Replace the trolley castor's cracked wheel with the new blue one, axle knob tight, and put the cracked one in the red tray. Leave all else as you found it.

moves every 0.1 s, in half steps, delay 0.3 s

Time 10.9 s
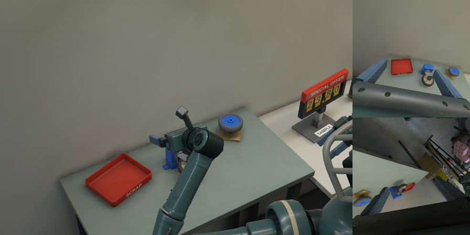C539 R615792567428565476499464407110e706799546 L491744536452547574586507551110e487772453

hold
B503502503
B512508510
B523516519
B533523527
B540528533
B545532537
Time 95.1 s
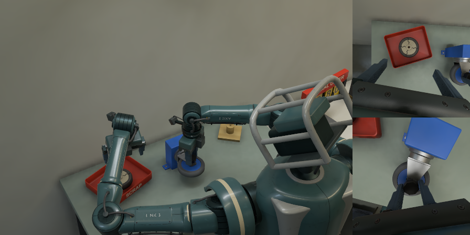C539 R507824590500600500550500586035e582771585 L450802570489595531594500533110e449778483

R500500500500608500500
R500500500500606500500
R500500500500606500500
R500500500500608500500
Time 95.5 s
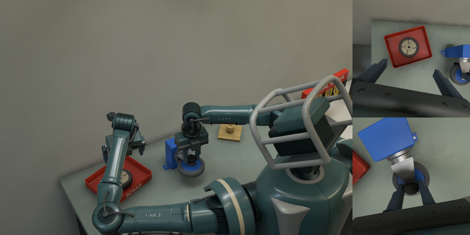C539 R507824590500600500597500525034e582771585 L450802570489595531594500533110e449778483

R501500499500608500500e497508500
R501500499500606500500
R501498499500606500500
R501498499500608500500
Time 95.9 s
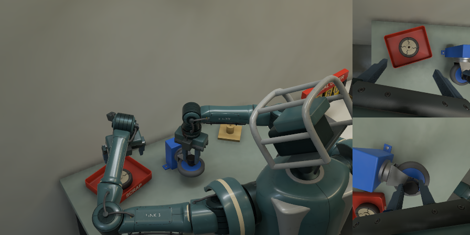C539 R507824590500600500584500446034e582772585 L450802570489595531594500533110e449778483

R501498499500606500500
R501498499499606499500
R503498497499608499500
R503498497500606500500
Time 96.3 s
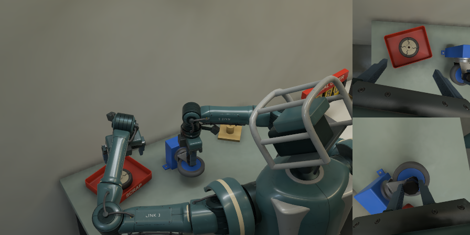C539 R507825590500600500518500402034e582773585 L450802570490595531594500533110e449778483

R503498497499606499500
R503498497499606499500
R503498497500608500500e500512500
R501498496500608500500
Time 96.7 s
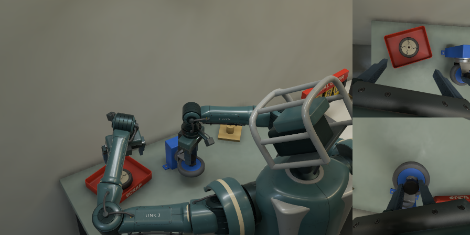C539 R507825590500600500441500419034e582773585 L450802570490595531594500533110e449778483

R501498496499606499500
R501498496500606500500
R501498496500606500500
R500498497500606500500
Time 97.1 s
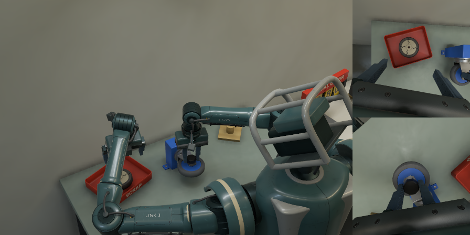C539 R507825590500600500401500489034e582775584 L450802570490595531594500533110e449778483

R500498497499606501500
R500498497499602501500
R500498497500580500500
R500498497500548500500
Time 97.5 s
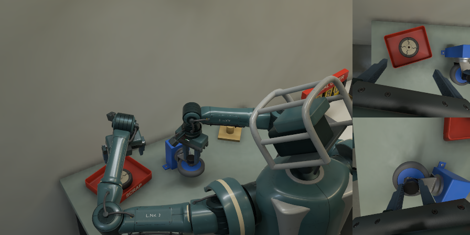C539 R507825590500600500423500564034e582776584 L450802570489595531594500533110e449778484

R500498497500524500500
hold
hold
R500498497500494500511
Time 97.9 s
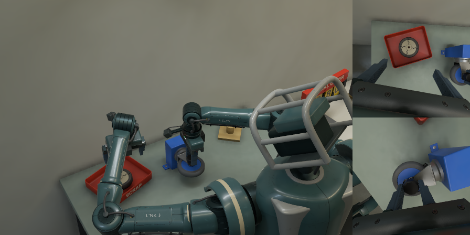C539 R507825590500600500465500594034e582776584 L450802570489595531594500533110e449778484

R500500497500484500500
R499500499500448500500
R499500501500412500500
R500500500500396500500
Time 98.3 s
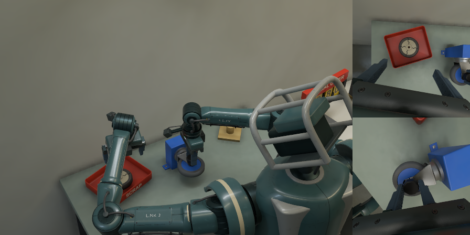C539 R507825590500600500464500593039e582776584 L450802570489595531594500533110e449778484

R500500500500394500500
R500500500500394500500
R500500500500394500500
R500500500500394500500
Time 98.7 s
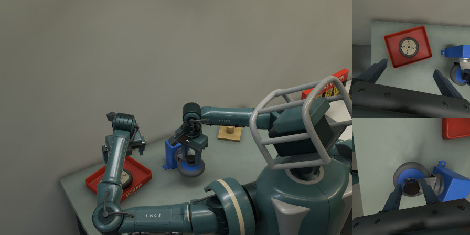C539 R507825590500600500414500551045e582775584 L450802570489595531594500533110e449778483

R500500500500394500500
R500500500500392500500
R500500500500394500500
R500500500500394500500
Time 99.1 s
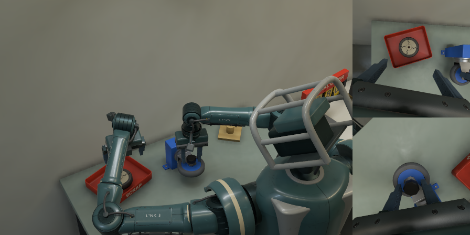C539 R507825590500600500401500483045e582774584 L450802570489595531594500533110e449778483

R501500501500394500500
R500500500500394500500
R500500500500394500500
R500500500500392500500
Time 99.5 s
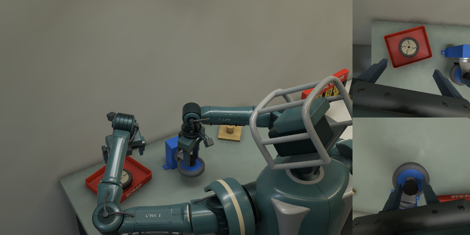C539 R507825590500600500454500411045e582773584 L450802570489595531594500533110e449778483

R500500500499394499500
R500500500499394499500
R500500500500392500500
R500500500499394501500
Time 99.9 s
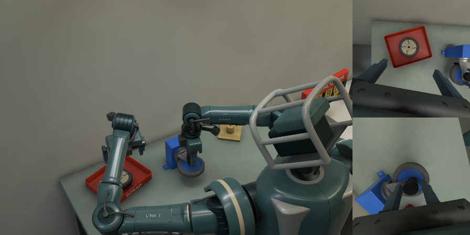C539 R507825590500600500524500403045e582772585 L450802570489595531594500533110e449778483

R500500500499394501500e501506501
R500500500500394500500
R500500500500394500500
R500500500500394500500
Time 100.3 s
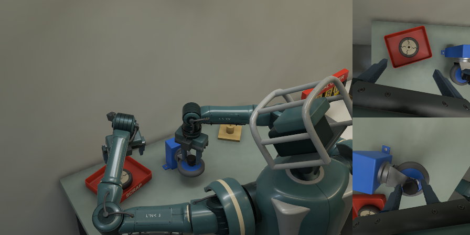C539 R507825590500600500592500460045e582772585 L450802570489595531594500533110e449778483

R501500501500394500500
R500500500500394500500
R500500500500398500500
R500498500500422500500
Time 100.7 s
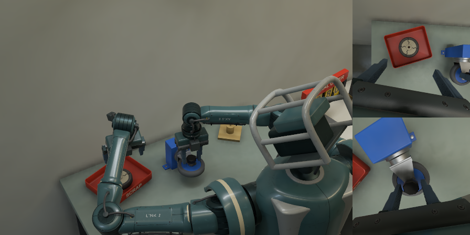C539 R507825590500600500592500539045e582772585 L450802570489595531594500533110e449778483

R500498500500450500500
R500500500500476500500
hold
hold
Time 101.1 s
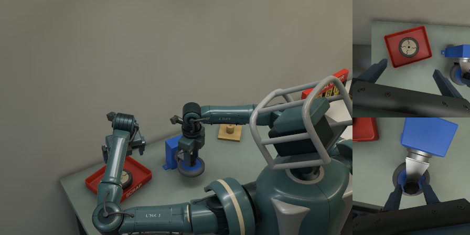C539 R507824590500600500548500588045e582771585 L450802570489595531594500533110e449778483

R500500500500504500475
R500500500500514500500
R500500500500546500500
R499500499500580500500
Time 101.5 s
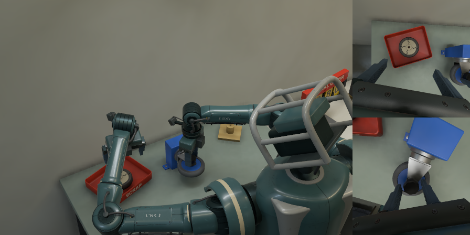C539 R507825590500600500543500590044e582771585 L450802570489595531594500533110e449778483

R499500499500596500500
R500500500500598500500
R500500500500598500500
R500500500500598500500
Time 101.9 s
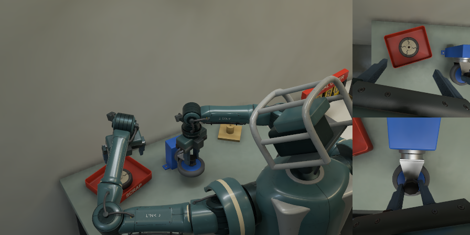C539 R507825590500600500571500571034e582771585 L450802570489595531594500533110e449778483

R500500500500598500500
R500500500500598500500e503510500
R500500500500598500500
R501500499500598500500
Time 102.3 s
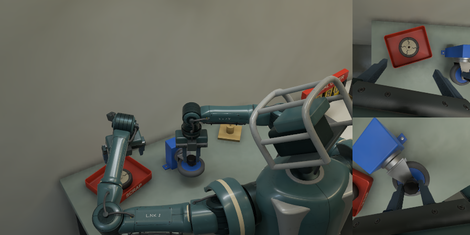C539 R507825590500600500600500494034e582771585 L450802570489595531594500533110e449778483

R503500500500598500500
R503500500500598500500
R503500500500598500500 L501500499
R501500499499598499500
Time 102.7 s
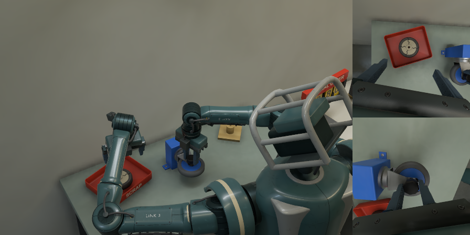C539 R507825590500600500569500428034e582773585 L450802570490595531594500533110e449778484

R501500499499600499500
R503500497500594500500
R503500497499572499500
R503500497499550499500
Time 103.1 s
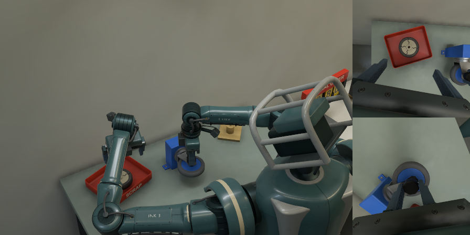C539 R507825590500600500511500401034e582773584 L450802570490595531594500533110e449778483

R503500497499542499500
R503500497499540499500
R503500497499538499500
R500500497500538500500
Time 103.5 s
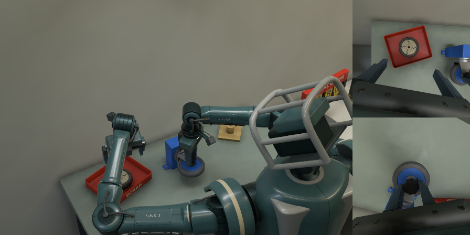C539 R507825590500600500453500412034e582773585 L450802570490595531594500533110e449778483

R499500499500526500500
hold
hold
R500500500500506500524
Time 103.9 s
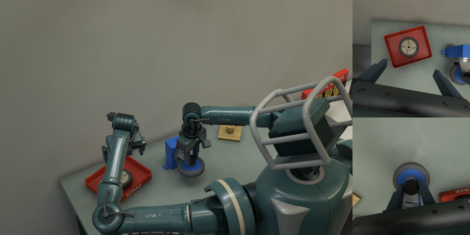C539 R507825590500600500433500426035e582773585 L450802570489595531594500533110e449778483

hold
hold
R500500500
hold
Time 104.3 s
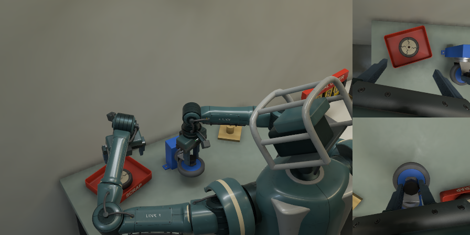C539 R507825590500600500431500427040e582773584 L450802570489595531594500533110e449778483

hold
R500498500
R500486500
R500468500
R503448500
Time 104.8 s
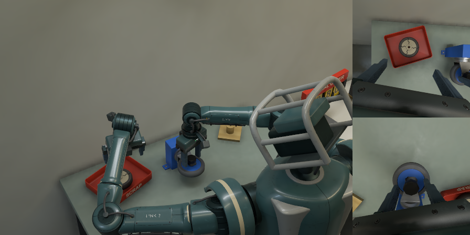C539 R507825590500600500430500428058e582773584 L450802570489595531594500533110e449778483

R507434498500498503500
R522434496505494507500
R538440494509488514500e557486541
R552452493514482518500
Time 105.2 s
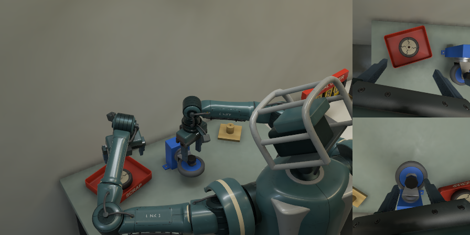C539 R507818590500600500430500428058e582770585 L450802570489595531594500533110e449778483

R559460491515482519500
R555464490514482518500
R549470491511484515500
R536478493508488512500
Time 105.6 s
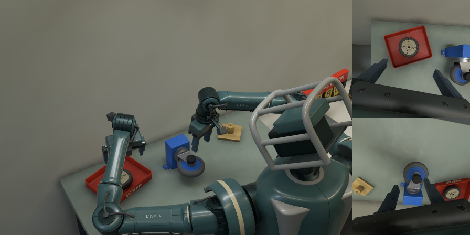C539 R517804589488599508438499421058e594766593 L450802570490595531594500533110e449778483

R524486495506492508500
R513494498
hold
hold
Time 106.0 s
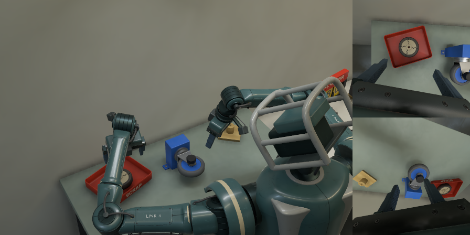C539 R526798587475596514447499415058e609765599 L450802570490595531594500533110e449778484

hold
hold
hold
hold
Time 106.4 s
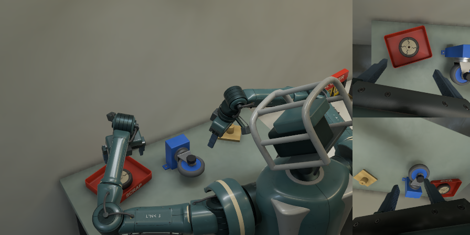C539 R527797587475596515448499415058e611765600 L450802570489595531594500533110e449778483

hold
hold
hold
hold
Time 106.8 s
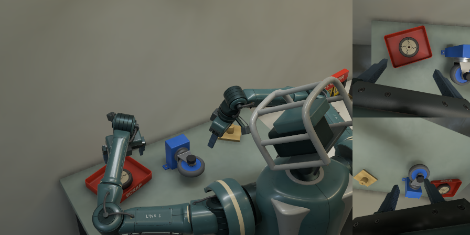C539 R527797587475596515448499415058e610765600 L450802570489595531594500533110e449778484

hold
hold
hold
hold
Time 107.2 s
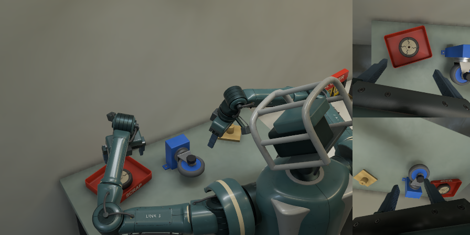C539 R527797587475596515448499415058e610765600 L450802570489595531594500533110e449778484

done
